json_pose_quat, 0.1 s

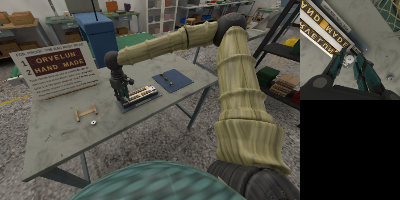R 639 -48 67, 0 0 -100, -63 77 0, 32. Base. Camera 126 -29 542, 65 -25 -72, -36 -93 0
{"arm": {"position": [0.639, -0.048, 0.067], "rotation": [0.001, 0.337, -0.942, -0.001], "gripper": 0.032}, "base": [0.000, 0.000, 0.000]}

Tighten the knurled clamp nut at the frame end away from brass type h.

{"arm": {"position": [0.641, -0.049, 0.067], "gripper": 0.000}}
